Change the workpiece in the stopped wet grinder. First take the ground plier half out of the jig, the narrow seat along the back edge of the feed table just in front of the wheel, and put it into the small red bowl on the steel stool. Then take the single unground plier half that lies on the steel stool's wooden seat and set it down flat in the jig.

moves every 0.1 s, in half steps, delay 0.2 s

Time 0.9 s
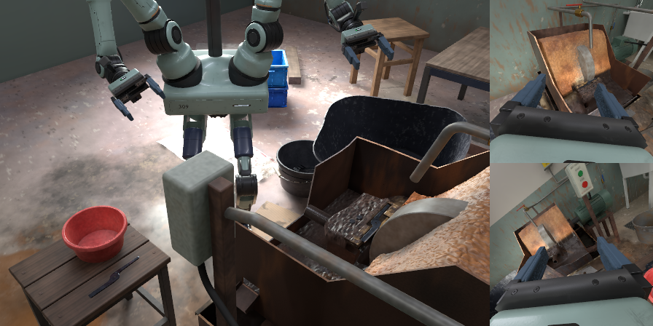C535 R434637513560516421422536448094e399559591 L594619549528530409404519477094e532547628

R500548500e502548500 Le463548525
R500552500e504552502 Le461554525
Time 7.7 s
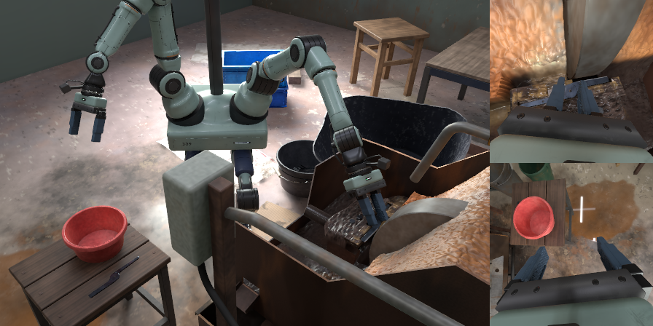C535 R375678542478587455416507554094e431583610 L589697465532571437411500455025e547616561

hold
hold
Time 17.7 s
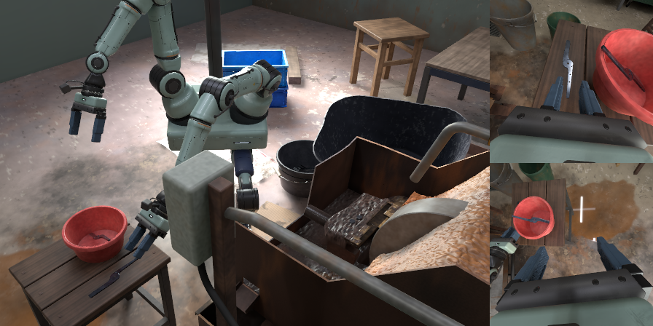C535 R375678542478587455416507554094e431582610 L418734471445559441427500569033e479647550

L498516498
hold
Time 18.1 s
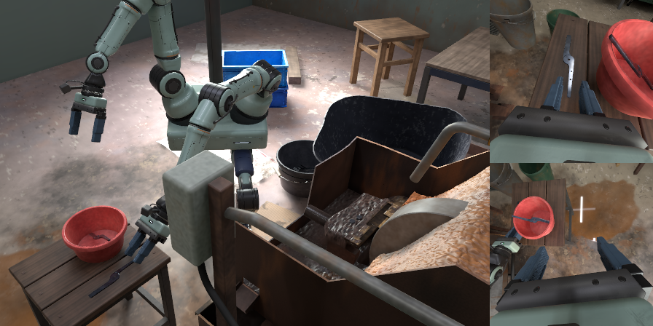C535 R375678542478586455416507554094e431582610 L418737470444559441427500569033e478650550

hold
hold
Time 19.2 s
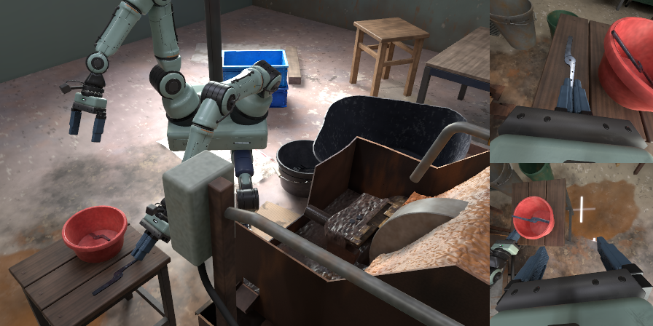C535 R375678542478586455416507554094e431583610 L423737472443559442429500571006e484646548

L577500534500530500500
L575500534500530500500
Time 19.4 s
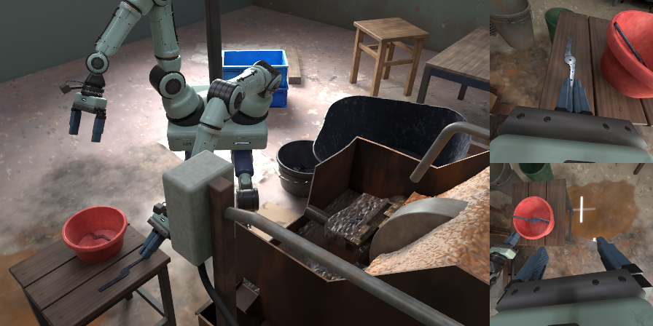C535 R375678542478586455416507554094e431583610 L428737474440559447434500575006e491644546

L571500532500528500500
L563502528500524500500
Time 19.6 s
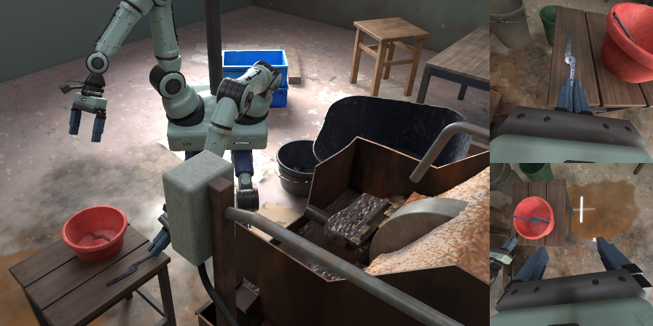C535 R375678542478587455416507554094e431583610 L434737477435559452440500580006e497642544

L553502523500520502500
L542500519500516500500
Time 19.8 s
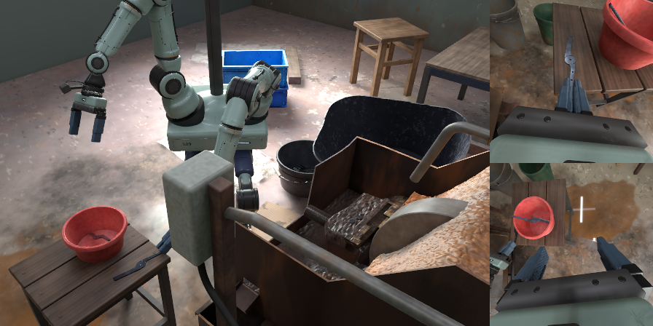C535 R375678542478587455416507554094e431583610 L440737480432559457446500584006e503641543

L532500513502512500526
L520500509
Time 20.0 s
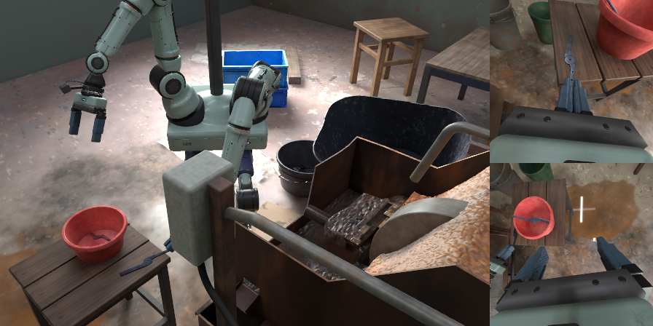C535 R375678542478587455416507554094e431583610 L444737481429558460451500587006e506641542

hold
hold
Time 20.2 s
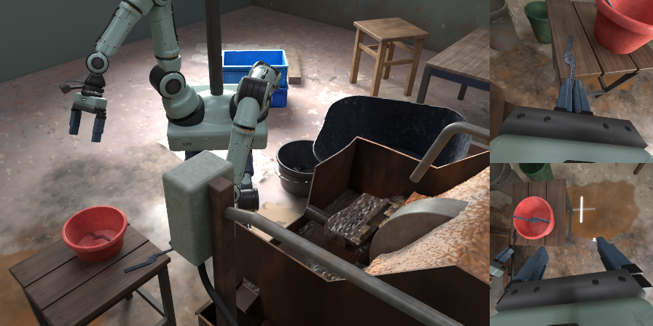C535 R375678542478587455416507554094e431583610 L447737482428559463454500589032e507640542

hold
hold
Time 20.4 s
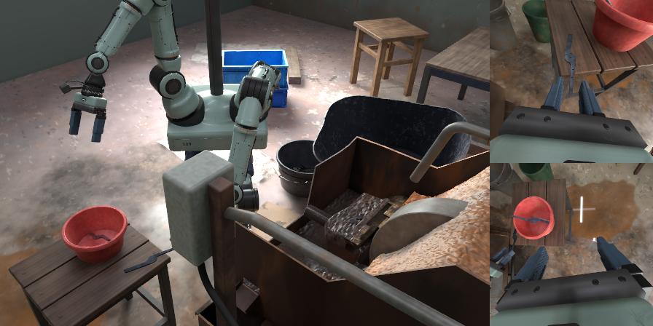C535 R375678542478587455416507554094e431583610 L448737483428559464455500589032e507640542

L500482500
L500462500500498500500e498468510
L496444494504490500500
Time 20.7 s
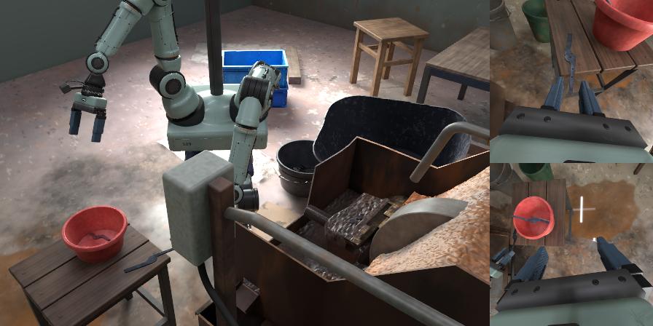C535 R375678542478587455416507554094e431583610 L448737483428559464455499589032e508640542

L492442486508478498500
L485456476514466496500
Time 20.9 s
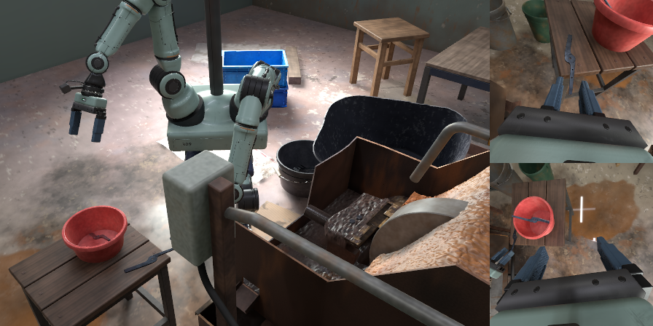C535 R375678542478587455416506554094e431583610 L448734483428559464454499589032e507637544

L479470469518458494503
L473482465522454495500
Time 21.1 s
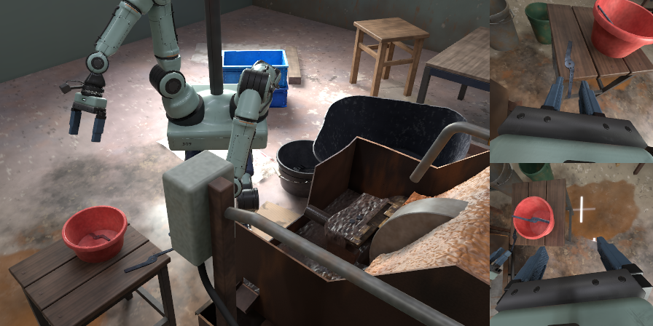C535 R375678542478587455416507554094e431582610 L447729482430560461449498586032e507633545

L471486465522452495500
L471488465522452495500
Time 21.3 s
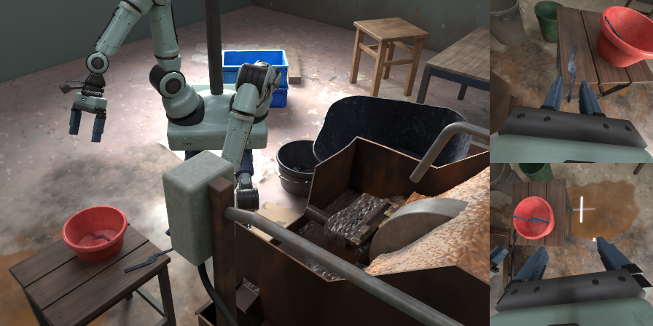C535 R375678542478587455416507554094e431582610 L445727479436563456440494579035e504631546

L473490469520450495500
L475492471518450494500
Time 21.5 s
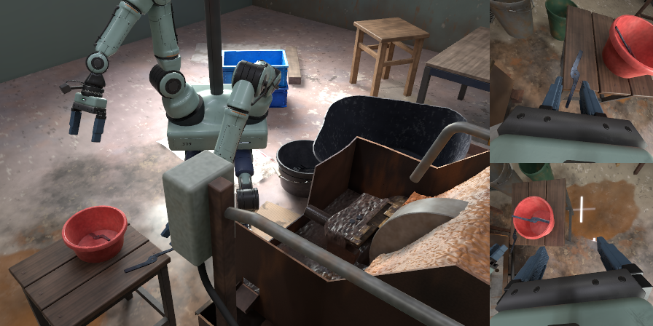C535 R375678542478587455416507554094e431582610 L443726476443567452430490570035e501630547

L477494477516450492500
L478498481514450490500
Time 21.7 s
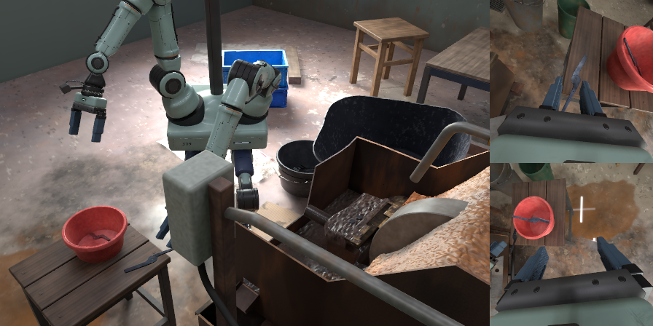C535 R375678542478587455416506554094e431582610 L441725474451571449421488560035e497630548

L478498485512450490500
L480502491508448490500
